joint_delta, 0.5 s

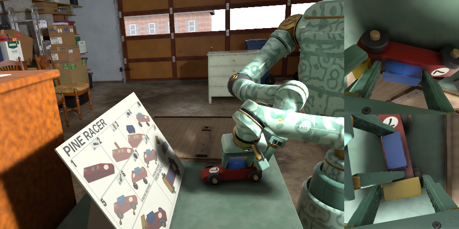R joints 63 6 -83 99 73 -130 -31, 459 16 795, 45 -13 -89, -32 -95 -2, 68. L joints 58 14 -53 73 104 -99 -36, 518 3 791, -16 -52 -84, 95 -32 1, 63. Torso joints 269. Base. Camera 939 604 1175, -34 -89 -30, -93 37 -6

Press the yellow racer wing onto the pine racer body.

R525547515611623384605500 L511510501510519485515500 B500500500
